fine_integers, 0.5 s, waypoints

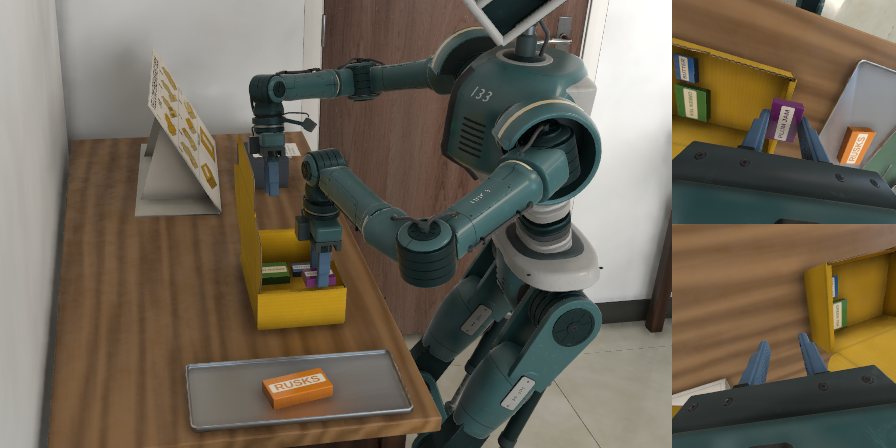R 465 -209 121, -3 30 -95, -7 95 30, 40. L 409 131 111, 0 0 -100, -11 99 0, 39. Base. Camera 639 1604 976, -15 -88 -46, -99 15 4
46506,-20912,12121,1163,-30838,-4717,4013,40944,13072,11077,-1678,31360,45,3923,0,0,0

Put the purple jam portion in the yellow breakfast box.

46501,-20910,12131,1163,-30843,-4730,4013,41546,1061,10636,-1032,31373,-101,3701,-17,-15,-2
